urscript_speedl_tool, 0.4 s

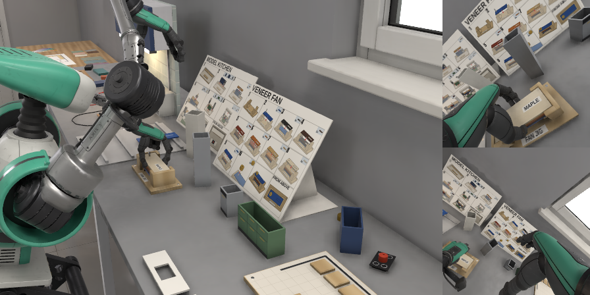R -173 280 1286, 0 100 0, 90 0 44, 96, tips 15 -12 123, 21 106 124, 4 106 125, -13 107 122, -28 104 102. L -215 633 1422, -1 100 0, -91 -1 -41, 48, tips 15 -15 124, 24 -78 126, 6 -78 125, -10 -42 56, -22 -42 51. Base. Camera 685, -1 38 92, 100 1 0

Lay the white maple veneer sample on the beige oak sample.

speedl(in_tool([0.000, 0.000, 0.000, 0.00, 0.00, 0.00]), a=5) # right
rq_move(0) # right
set_thumb([0.000, 0.000, 0.000]) # right
set_index([0.000, 0.000, 0.000]) # right
set_middle([0.000, 0.000, 0.000]) # right
set_ring([0.000, 0.000, 0.000]) # right
set_little([0.000, 0.000, 0.000]) # right
speedl(in_tool([-0.063, -0.021, -0.080, -0.01, 0.01, -0.44]), a=5) # left
rq_move(89) # left
set_thumb([0.000, 0.021, 0.000]) # left
set_index([0.000, -0.018, 0.000]) # left
set_middle([0.000, -0.017, 0.000]) # left
set_ring([0.000, 0.002, 0.009]) # left
set_little([-0.001, 0.003, 0.008]) # left
set_base([0.000, 0.000, 0.000])
